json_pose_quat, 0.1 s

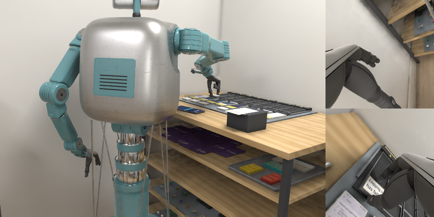R 678 -249 873, -2 -9 -100, 80 -60 4, 21, tips 14 22 125, 15 72 125, 6 44 63. L 99 270 532, 14 0 -99, -99 0 -14, 96, tips 15 12 123, 21 -106 124, 4 -106 125. Base. Camera -1183 -568 1200, 92 32 -22, 33 -94 1
{"right": {"position": [0.678, -0.249, 0.873], "rotation": [0.036, 0.893, 0.447, -0.027], "gripper": 0.021, "thumb": [0.014, 0.022, 0.125], "index": [0.015, 0.072, 0.125], "middle": [0.006, 0.044, 0.063]}, "left": {"position": [0.099, 0.270, 0.532], "rotation": [0.049, -0.707, 0.704, -0.049], "gripper": 0.096, "thumb": [0.015, 0.012, 0.123], "index": [0.021, -0.106, 0.124], "middle": [0.004, -0.106, 0.125]}, "base": [0.000, 0.000, 0.000]}

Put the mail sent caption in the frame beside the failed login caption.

{"right": {"position": [0.677, -0.249, 0.873], "rotation": [0.038, 0.893, 0.447, -0.027], "gripper": 0.027, "thumb": [0.015, 0.017, 0.125], "index": [0.015, 0.076, 0.125], "middle": [0.006, 0.043, 0.070]}, "left": {"position": [0.099, 0.271, 0.532]}}
